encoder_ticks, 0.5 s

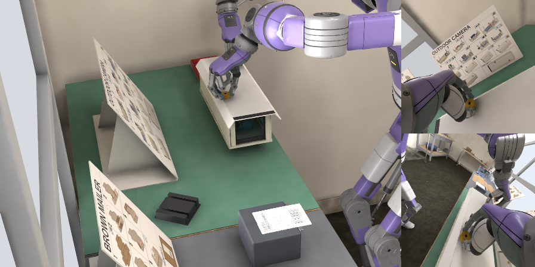R joints 90 68 -66 106 111 -70 -51, 437 -225 123, 0 0 -100, 12 99 0, 14, tips 12 30 123, 24 62 125, 4 57 124, -10 43 56. L joints 121 15 -104 100 59 -79 97, 526 -35 123, 0 0 -100, -100 -9 0, 16, tips 13 -29 124, 24 -59 125, 6 -60 125, -10 -44 55. Torso joints 465. Base. Camera 900 1457 959, -17 -83 -53, -97 23 -6
3068,2826,1293,3253,3311,1247,1464,14,12,30,123,24,62,125,4,57,124,-10,43,56,3424,2219,862,3190,2716,1150,3149,16,13,-29,124,24,-59,125,6,-60,125,-10,-44,55,465,0,0,2048

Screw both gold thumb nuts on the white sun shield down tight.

3056,2900,1284,3372,3177,1383,1772,0,23,55,114,21,46,119,5,48,120,-10,43,56,3427,2293,857,3222,2721,1324,2915,2,16,-45,119,22,-51,122,6,-52,122,-10,-43,56,464,0,0,2048
